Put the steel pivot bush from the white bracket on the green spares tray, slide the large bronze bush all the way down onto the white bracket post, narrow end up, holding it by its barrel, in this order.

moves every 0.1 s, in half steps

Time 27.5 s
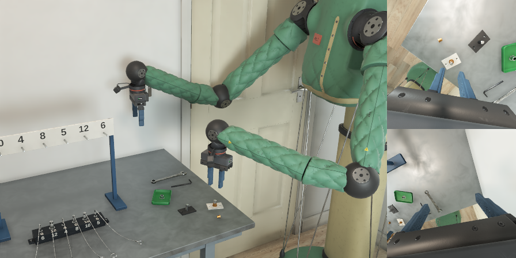C522 R442672703500600500466500594110e538663773 L523705622500600500414500552032e637667567

L502486501
hold
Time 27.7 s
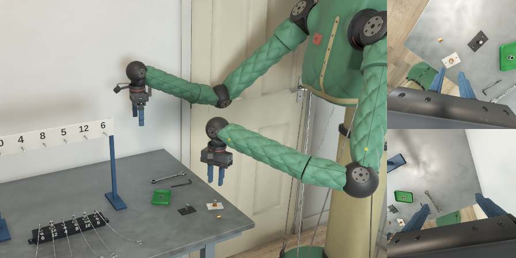C522 R442672703500600500466500594110e538663773 L523703622500600500414500552032e636667567

hold
hold
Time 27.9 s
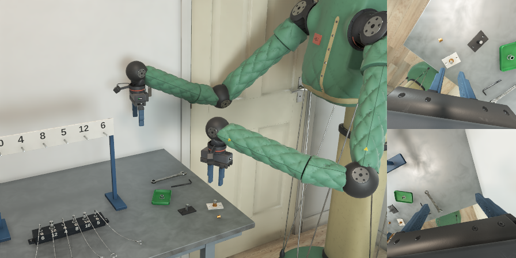C522 R442672703500600500466500594110e538663773 L523703622500600500414500552032e636667567

hold
hold
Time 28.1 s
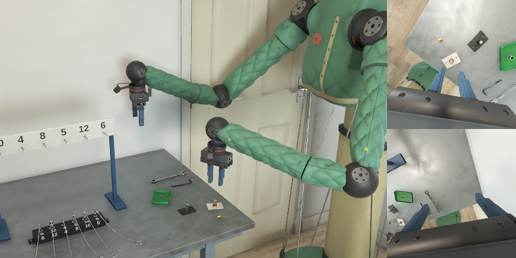C522 R442672703500600500466500594110e538663773 L523703622500600500414500552032e636667567

hold
hold
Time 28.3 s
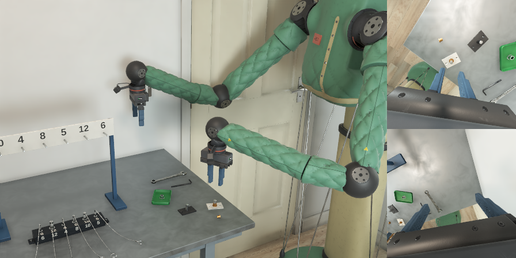C522 R442672703500600500466500594110e538663773 L523703622500600500414500552032e636667567

hold
hold
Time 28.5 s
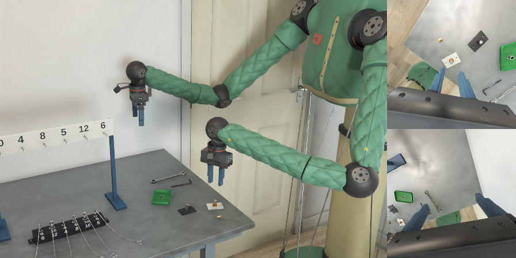C522 R442672703500600500466500594110e538663773 L523703622500600500414500552032e636667567

done
